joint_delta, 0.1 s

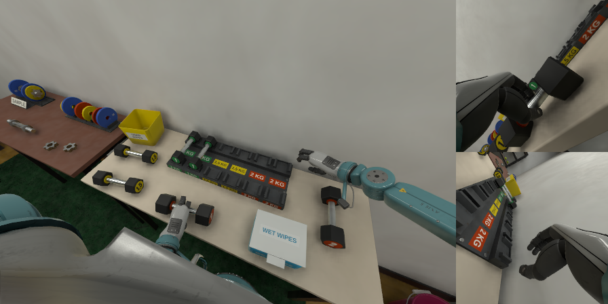R joints 66 38 -89 78 -46 9 89, 589 -94 115, 49 26 -83, 25 87 42, 36, tips 15 21 124, 21 72 125, 4 72 125. L joints -41 12 -16 117 -95 -40 92, 284 268 30, 55 34 -76, -78 -11 -61, 14, tips 16 -32 124, 22 -59 125, 4 -62 125. Torso joints 366. Base. Head 23 49. Camera 121 31 620, 61 26 -75, 39 -92 0

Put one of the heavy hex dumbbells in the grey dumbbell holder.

R497502503501500500498499t500499500i500500500m500501499 L480504504563540517439487t503472488i498518492m501511496
